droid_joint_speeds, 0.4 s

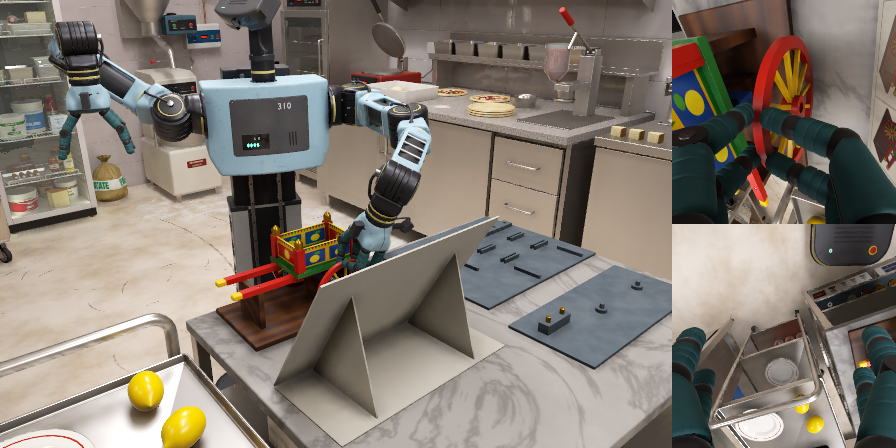R joints 45 132 -20 125 -48 97 104, 264 -395 364, 0 0 -100, 0 100 0, 112, tips 19 -66 131, 19 66 131, -19 66 131, -19 -66 131. L joints 89 15 -99 47 -60 92 42, 537 81 139, -35 -28 -89, 91 14 -40, 0, tips 19 -9 122, 19 -26 134, -19 -22 133, -19 -6 120. Torso joints 716. Base. Camera 1523 -227 645, -90 25 -37, 28 96 -2

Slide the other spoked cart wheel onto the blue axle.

[0.00, 0.00, 0.00, 0.00, 0.00, 0.00, 0.00, 0.00, 0.000, 0.000, 0.000, 0.000, 0.000, 0.000, 0.000, 0.000, 0.000, 0.000, 0.000, 0.000, 0.02, 0.04, 0.00, 0.10, 0.00, 0.00, 0.04, 1.00, 0.000, 0.000, 0.000, 0.000, 0.000, 0.000, 0.000, 0.000, 0.000, 0.000, 0.000, 0.000, 0.000, 0.000, 0.000, 0.000]
